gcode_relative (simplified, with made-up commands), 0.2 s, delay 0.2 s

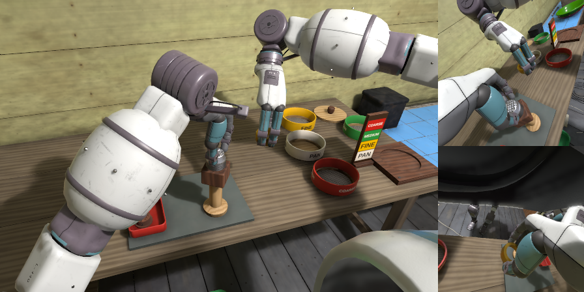R 706 175 199, 0 0 -100, -98 21 0, 49, tips 20 22 153, 30 91 155, 6 92 154. L 622 310 203, 3 0 -100, -95 32 -3, 36, tips 21 -29 153, 31 -86 155, 6 -86 155. Base. Camera 50 324 622, 82 -3 -58, -2 -100 1

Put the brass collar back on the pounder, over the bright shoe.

T1 G91 G1 X0.0 Y0.0 Z0.0 A0.0 B0.0 C0.0 S34.2
T2 G91 G1 X-0.5 Y-0.6 Z0.9 A0.0 B0.0 C0.0 S46.6
T2 M100 (index) -0.2 0.4 -1.0
